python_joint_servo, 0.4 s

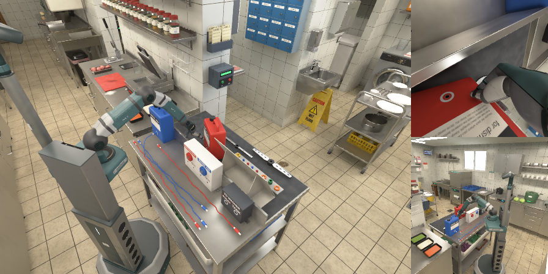R joints 30 58 87 -1 -103, 618 -366 95, 20 -79 -57, 56 57 -60, 0, tips 21 42 124, 17 50 125, 7 44 64. Torso joints 812. Base. Camera -549 -803 1138, 72 26 -64, 34 -94 1
arm.servo_j([0.527, 1.017, 1.527, -0.015, -1.799])
arm.gripper.move(0.000)
arm.move_thumb(0.021, 0.042, 0.124)
arm.move_index(0.017, 0.050, 0.125)
arm.move_middle(0.007, 0.044, 0.064)
torso.move(0.812)
base.move(0.000, 0.000, 0.000)

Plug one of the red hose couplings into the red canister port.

arm.servo_j([0.530, 1.085, 1.396, 0.044, -1.802])
arm.move_thumb(0.018, 0.062, 0.116)
arm.move_index(0.020, 0.031, 0.116)
arm.move_middle(0.007, 0.045, 0.063)
